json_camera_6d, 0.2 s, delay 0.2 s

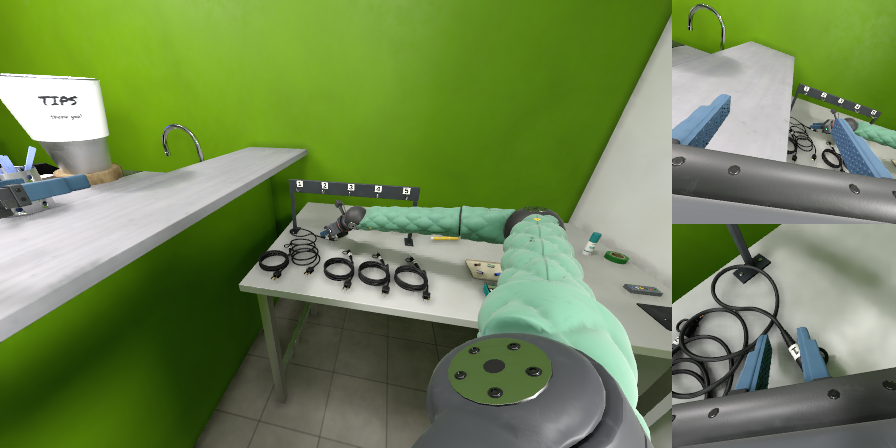R -42 37 1035, -57 29 77, 70 -32 64, 29. L -436 -59 357, 14 -38 91, 99 -2 -16, 110. Camera 541, 0 -89 -45
{"right": {"position": [-0.042, 0.037, 1.035], "rotation": [-0.429, -0.903, 0.018, 0.702, -0.321, 0.636], "gripper": 0.029}, "left": {"position": [-0.436, -0.059, 0.357], "rotation": [-0.078, -0.924, -0.374, 0.987, -0.018, -0.162], "gripper": 0.110}}

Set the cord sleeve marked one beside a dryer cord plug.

{"right": {"position": [-0.042, 0.037, 1.042], "rotation": [-0.429, -0.903, 0.018, 0.703, -0.322, 0.634], "gripper": 0.029}, "left": {"position": [-0.436, -0.059, 0.358], "rotation": [-0.078, -0.924, -0.375, 0.987, -0.018, -0.162], "gripper": 0.110}}
